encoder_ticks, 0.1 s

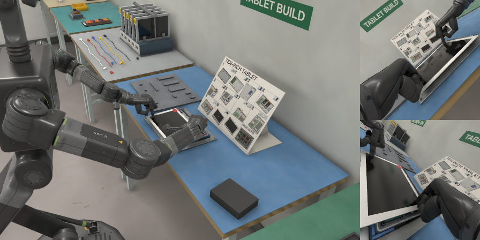R joints 65 15 -83 59 119 -20 -58, 598 77 37, 21 42 -88, 41 78 47, 0, tips 21 44 80, 17 48 125, 6 43 75, -10 40 66, -22 39 60. L joints 20 65 -54 122 -17 -43 83, 450 252 37, 47 -7 -88, -87 12 -47, 0, tips 21 -44 80, 17 -46 124, 6 -44 74, -10 -40 66, -22 -39 60. Torso joints 304. Base. Camera 211 -1063 878, 23 81 -55, 96 -27 1
2782,2216,1108,2717,3407,1819,1389,0,21,44,80,17,48,125,6,43,75,-10,40,66,-22,39,60,2274,2785,1434,3433,1858,1555,2989,0,21,-44,80,17,-46,124,6,-44,74,-10,-40,66,-22,-39,60,304,0,0,2048

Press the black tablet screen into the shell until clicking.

2781,2214,1108,2712,3407,1819,1387,0,21,44,80,17,48,125,6,43,75,-10,39,67,-22,39,60,2276,2783,1433,3429,1859,1557,2987,0,22,-44,81,17,-47,125,6,-43,74,-10,-40,67,-22,-39,60,303,0,0,2048
